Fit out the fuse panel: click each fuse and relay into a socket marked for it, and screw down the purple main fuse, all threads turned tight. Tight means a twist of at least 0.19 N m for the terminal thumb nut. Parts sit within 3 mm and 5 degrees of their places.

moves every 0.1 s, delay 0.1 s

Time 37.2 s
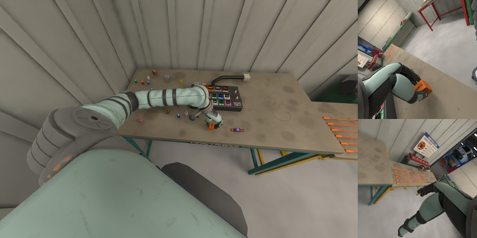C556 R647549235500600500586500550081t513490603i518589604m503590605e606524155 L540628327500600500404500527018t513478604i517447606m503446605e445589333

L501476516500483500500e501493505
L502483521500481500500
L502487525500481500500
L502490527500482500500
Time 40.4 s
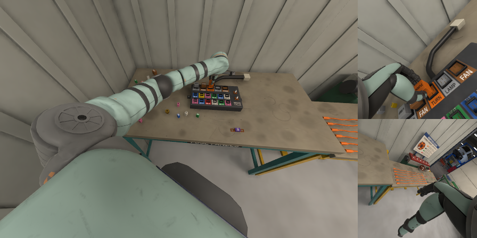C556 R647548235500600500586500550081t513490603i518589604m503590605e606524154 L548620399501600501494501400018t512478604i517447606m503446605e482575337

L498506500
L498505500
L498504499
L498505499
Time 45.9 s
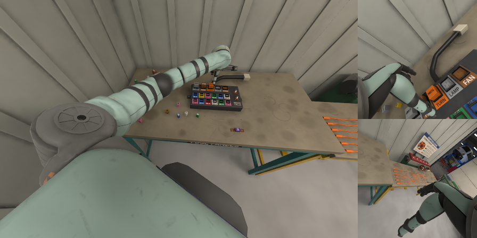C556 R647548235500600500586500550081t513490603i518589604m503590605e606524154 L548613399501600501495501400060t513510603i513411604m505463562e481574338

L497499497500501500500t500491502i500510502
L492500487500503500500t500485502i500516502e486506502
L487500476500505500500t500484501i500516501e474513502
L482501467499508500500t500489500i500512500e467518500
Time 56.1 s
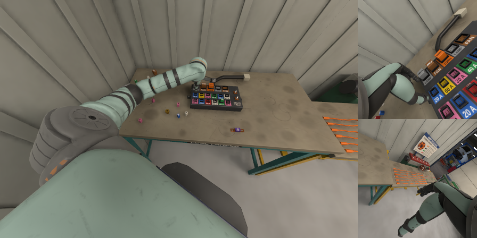C556 R647549235500600500586500550081t513490603i518589604m503590605e606524154 L520616385500600502492502400021t512484605i512438605m505463562e447584337

L452501520500503500500
L452503520500503500500
L452505519500502500500
L452507519500502500500
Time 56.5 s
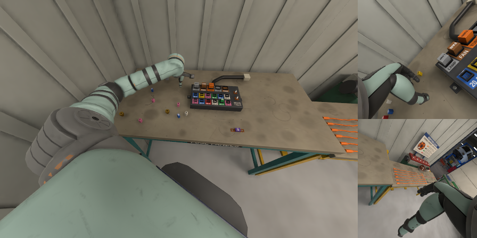C556 R647548235500600500586500550081t513490603i518589604m503590605e606524154 L499617395500600501488501401021t512484605i512438605m505463562e430580334

L452507520500502501500
L453507520500502501500
L453507519500502500500
L453507519500502500500
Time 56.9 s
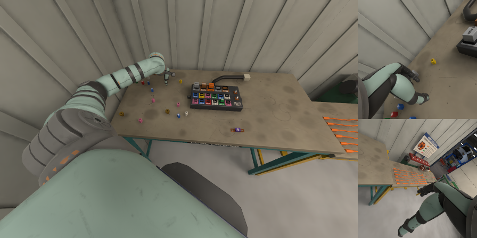C556 R647548235500600500586500550081t513490603i518589604m503590605e606524154 L477621404500600501484501401021t512484605i512438605m505463562e418576330

L453507519500503500500
L453507519500503500500
L452507519500502500500
L453507518500502500500
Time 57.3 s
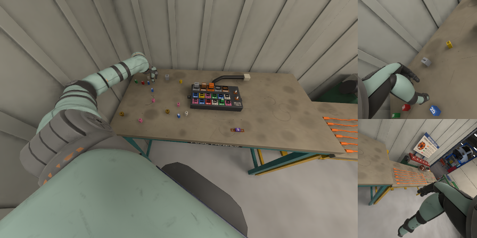C556 R647548235500600500586500550081t513490603i518589604m503590605e606524154 L456625412500600500480500402021t512484605i512438605m505463562e412572328

L458506516500502500500
L464505514501502501500
L472503511
L480502508500501500500
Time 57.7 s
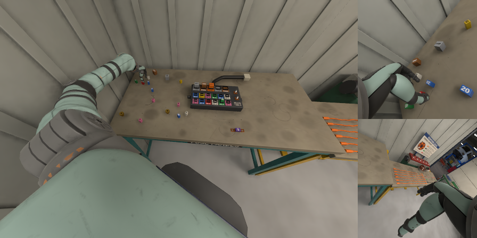C556 R647548236500600500586500550081t513490603i518589604m503590605e607524154 L438628420501600500477500403021t512484605i512438605m505463562e412572328

L489501504
hold
hold
hold
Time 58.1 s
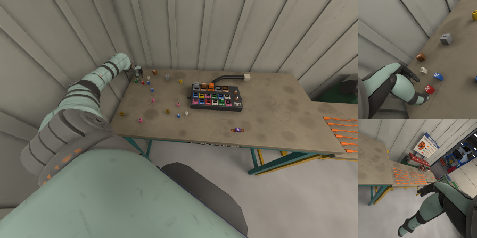C556 R647548236500600500586500550081t513490603i518589604m503590605e606524154 L432629423501600500476500403021t512484605i512438605m505463562e415573329

hold
hold
L500498499
L501497499
hold
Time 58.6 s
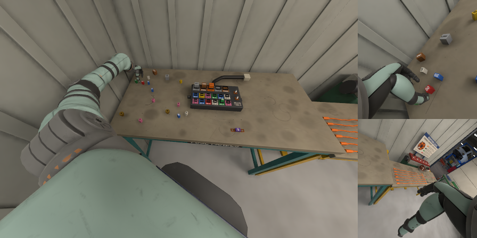C556 R647548236500600500586500550081t513490603i518589604m503590605e606524154 L432629423501600500476500403021t512484605i512438605m505463562e415573329

hold
hold
L501507499t500494500i500504501
L501515499500499501500
L501515499t500494500i500505500
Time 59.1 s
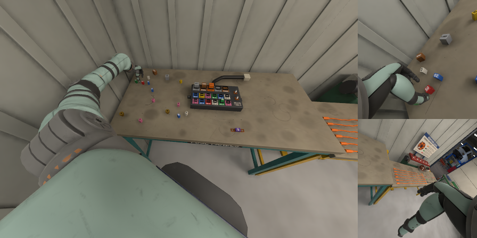C556 R647548236500600500586500550081t513490603i518589604m503590605e606524155 L433631423501600500476500403020t513483605i512438605m505463562e415574329

L501510499t500494500i500507500
L500505499t500495500i500507500
Lt500495500i501506500
Lt500495500i501507500
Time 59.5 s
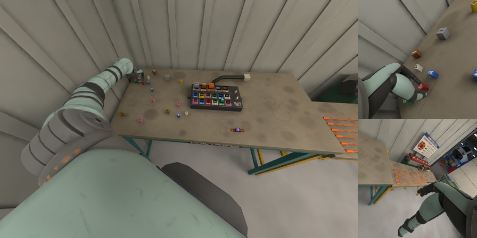C556 R647548235500600500586500550081t513490603i518589604m503590605e606524154 L433636422500600500477500403009t513476605i512445606m505463562e417576329

Lt500495500i501507500
Lt500494500i501507500
Lt500495498i500505498
Lt501490497i502510496m500500498
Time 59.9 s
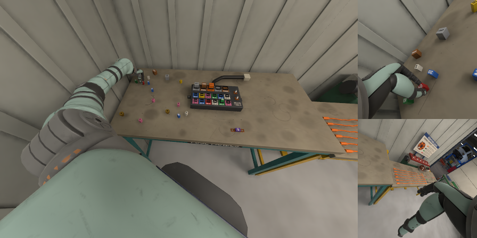C556 R647548236500600500586500550081t513490603i518589604m503590605e606524155 L433636423500600500477500403003t513472605i513451607m505463562e417576330

Lt502485494i503514493m500500497
hold
L499496499t502484494i502515494m500500497
L499489499t502485495
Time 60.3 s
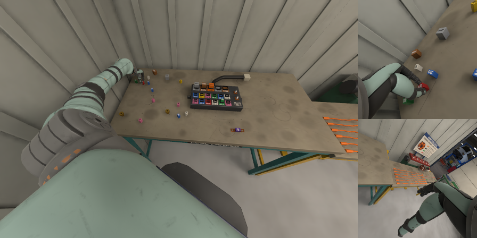C556 R647548235500600500586500550081t513490603i518589604m503590605e606524154 L433636422500600500477500403001t513471605i515451605m505463560e417576330

L501480498m500500497
L505470496
L511464493500499500500
L525471487m500500498
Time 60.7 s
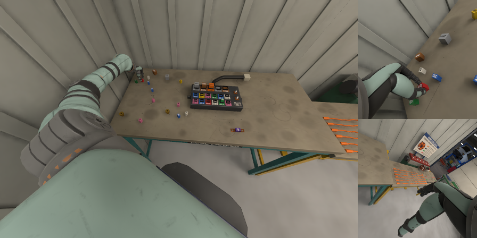C556 R647548235500600500586500550081t513490603i518589604m503590605e606524154 L434628422500600500477500403001t513471604i515451606m505463556e414573329

L538482480500499500500
L545489477500498499500
L547493476500498499500m500499498
L547495476
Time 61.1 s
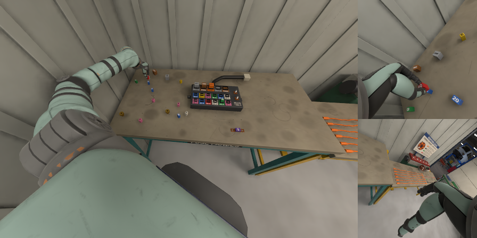C556 R647548236500600500586500550081t513490603i518589604m503590605e607524155 L449620415499600501480500402001t513471604i515451606m505463555e409568327

L546494476500499500500
L546494476499498499500
L547494476499498499500
L547494477
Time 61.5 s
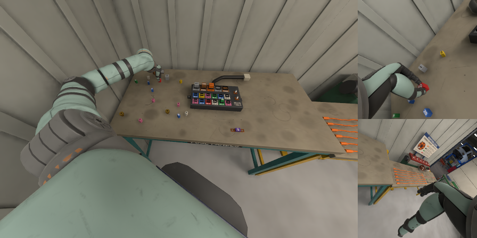C556 R647548236500600500586500550081t513490603i518589604m503590605e606524155 L470618404499600500482500402002t513471604i515451606m505462553e413570329

L546494477500499500500
L546494476500498500500
L546495476t503485495
L546496477499499499500
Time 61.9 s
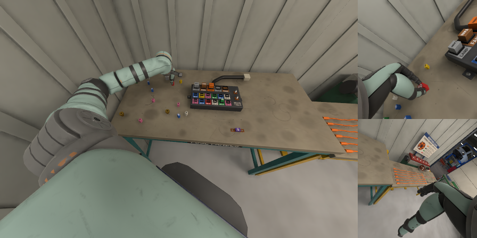C556 R647548235500600500586500550081t513490603i518589604m503590605e606524154 L491616394499600501485500401002t513471604i515451606m505462553e423575333

L546497477499498499500
L546498476
L546498476500499500500
L545498477500498500500
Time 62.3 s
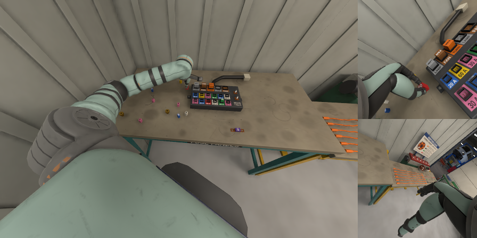C556 R647548235500600500586500550081t513490603i518589604m503590605e606524154 L512615384500600500487500401002t513471604i515451606m505462553e438581337

L544499477
L541500479500499499500
L535502482
L525505486500499500500e525502497
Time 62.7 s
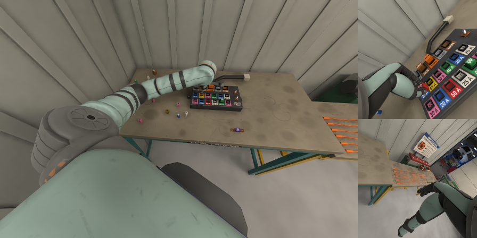C556 R647548235500600500586500550081t513490603i518589604m503590605e606524154 L532615374500600500490500401002t513471604i515451606m505462553e457585337

L517508490
L508505495
hold
Lt504485495
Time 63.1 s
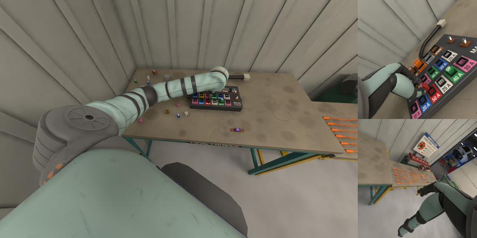C556 R647549235500600500586500550081t513490603i518589604m503590605e606524154 L541618370499600500491500400002t513471604i515451606m505462553e465586336

hold
hold
hold
L498499500
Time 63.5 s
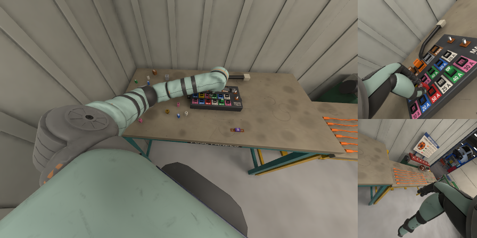C556 R647548235500600500586500550081t513490603i518589604m503590605e606524154 L541618370500600500490500400002t515471605i514451606m505462553e465586336

hold
hold
L497504500501503500500
L496510501502505500500
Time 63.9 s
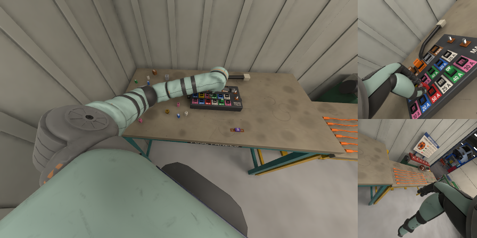C556 R647549235500600500586500550081t513490603i518589604m503590605e606524154 L541619370500600500490500400002t515471605i514451606m505462553e465586336

L497510501501504500500
L498508500
L498506500t500485495
L499504500
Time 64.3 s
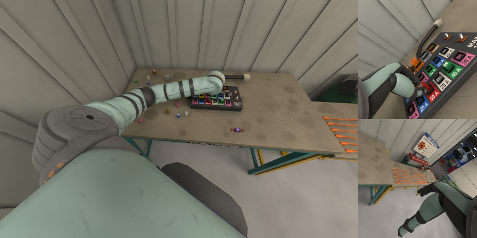C556 R647548235500600500586500550081t513490603i518589604m503590605e606524154 L540623370499600501485501401002t515471605i514451606m505462553e463587335

L499504499
L498504499
L498503500
hold
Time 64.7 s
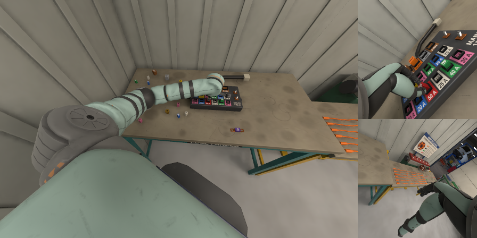C556 R647549235500600500586500550081t513490603i518589604m503590605e606524155 L540625370499600502485502401001t514471605i514451606m505462553e462588335

hold
L499502500t502482493i502519492
L500503499t503472487i504528485
L500507499t504467482i505533480
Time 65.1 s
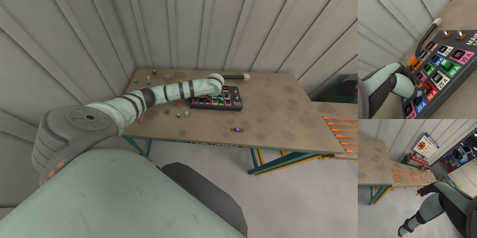C556 R647549236500600500586500550081t513490603i518589604m503590605e606524155 L540625371500600502485501401001t514471605i515451606m505462553e463588335

L499510499t504467482
L499512499i506533480
L499512500
L498512500
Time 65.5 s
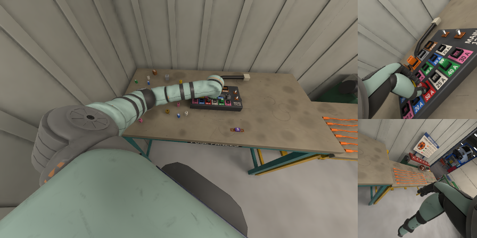C556 R647549236500600500586500550081t513490603i518589604m503590605e606524155 L541627371500600502485502401000t514470604i514452606m505462553e463589335

L498510500
L498505501
L498499501
L498499500
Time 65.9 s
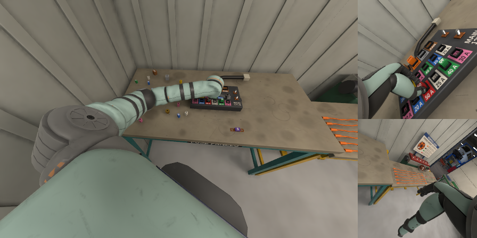C556 R647549236500600500586500550081t513490603i518589604m503590605e606524156 L541627371500600502485502401000t514469604i513451606m505462553e463589335

hold
hold
hold
Lt502474488i505526487
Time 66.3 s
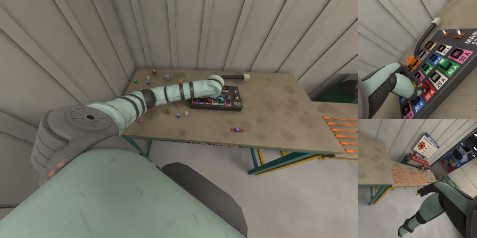C556 R647549236500600500586500550081t513490603i518589604m503590605e606524155 L540627370500600501485501401000t514470604i513451606m505462553e463589335

L499499500t501491497i502510497
Lt500501500i500499500
L498499500t500501500
Lt500501500i499498500
Lt500502500
Lt500505499i499495499m500500501
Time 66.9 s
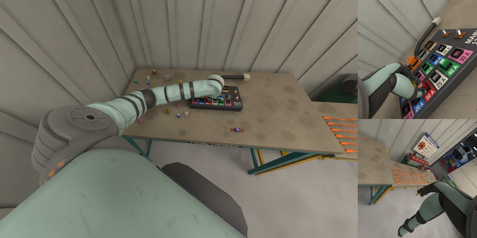C556 R647549235500600500586500550081t513490603i518589604m503590605e606524155 L540627370499600501485501401004t514472605i513449606m505462553e463589334

Lt499511499i499490499m500499503
Lt499511500i500489500m500501505
Lt499507500m500503505
Li500497500m500501505
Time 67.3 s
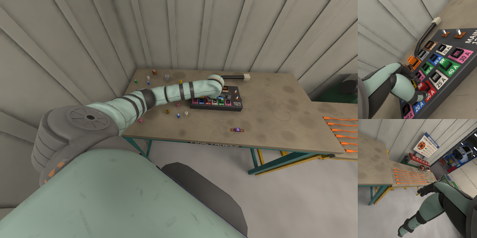C556 R647548235500600500586500550081t513490603i518589604m503590605e606524154 L540627370499600501485501401017t513481604i512440605m505462556e463589334

Lt500501500m500500504
L499497500m500499503
L498487500
L496477500500502500500e497491506
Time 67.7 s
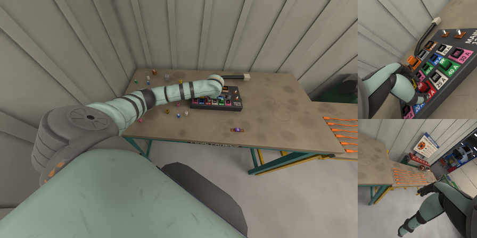C556 R647549235500600500586500550081t513490603i518589604m503590605e606524154 L540626370499600501485501401021t513484604i512437605m505463561e463588334

L491477499500509500500e486488509
L486482500500515500500
L481488501500518500500
L478493500500518500500
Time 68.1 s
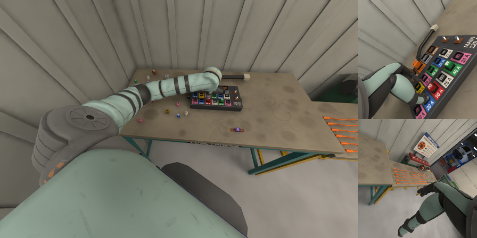C556 R647548235500600500586500550081t513490603i518589604m503590605e606524154 L537618370499600502473501404021t513484604i512437605m505463562e456584338

L477496500499518500500
L478498501499518500500
L478499501500518500500
L478499500500518499500
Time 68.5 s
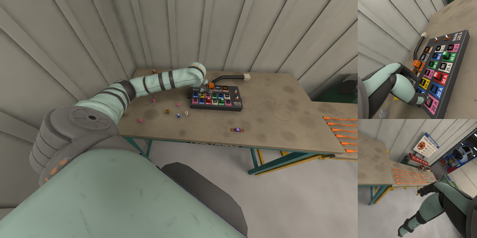C556 R647548235500600500586500550081t513490603i518589604m503590605e606524154 L528616370500600502447501415021t513484604i512437605m505463562e442580338

L477499500499518500500
L477498500499518500500
L478499500500518500500
L478499500500518500500
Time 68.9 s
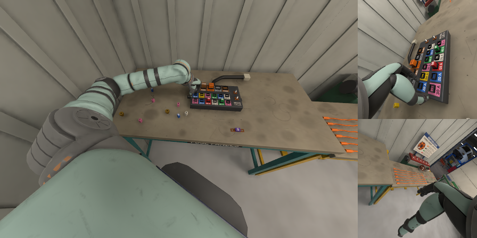C556 R647548235500600500586500550081t513490603i518589604m503590605e606524154 L518616371500600501425501434021t513484604i512437605m505463562e429576336

L477499500499518500500
L477500500499519500500
L478501501500519500500
L479504500500518500500
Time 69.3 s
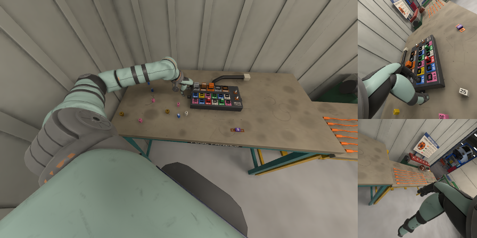C556 R647548235500600500586500550081t513490603i518589604m503590605e606524155 L509616371501600501410501457021t513484604i512437605m505463562e419570334

L481508500500518500500
L484512500500519501500
L487516500500519501500
L490517500500518500500
